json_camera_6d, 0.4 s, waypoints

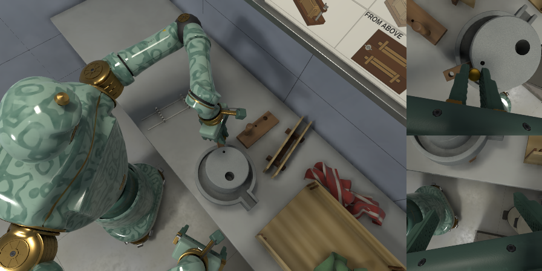R 2 297 684, 18 2 98, 88 44 -17, 110. L 66 6 789, 32 49 81, -39 85 -36, 17. Base. Camera 982, 2 -40 -92
{"right": {"position": [0.002, 0.297, 0.684], "rotation": [0.441, -0.896, -0.061, 0.880, 0.444, -0.168], "gripper": 0.110}, "left": {"position": [0.066, 0.006, 0.789], "rotation": [0.867, 0.198, -0.458, -0.385, 0.848, -0.363], "gripper": 0.017}, "base": [0.000, 0.000, 0.000]}

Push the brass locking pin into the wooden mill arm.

{"right": {"position": [0.002, 0.296, 0.684], "rotation": [0.441, -0.896, -0.062, 0.880, 0.444, -0.168], "gripper": 0.110}, "left": {"position": [0.052, 0.020, 0.787], "rotation": [0.867, 0.206, -0.453, -0.392, 0.843, -0.367], "gripper": 0.000}, "base": [0.000, 0.000, 0.000]}
